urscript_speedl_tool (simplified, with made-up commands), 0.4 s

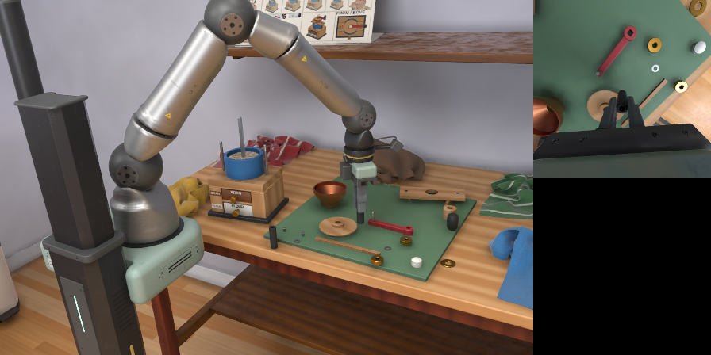R 182 556 1103, 0 100 0, 14 0 -99, 17. Base. Camera 649, -3 39 92, 100 8 0

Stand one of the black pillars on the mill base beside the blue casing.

speedl(in_tool([-0.126, -0.130, -0.158, 0.01, 0.01, 0.32]), a=5)
rq_move(255)
set_base([0.000, 0.000, 0.000])
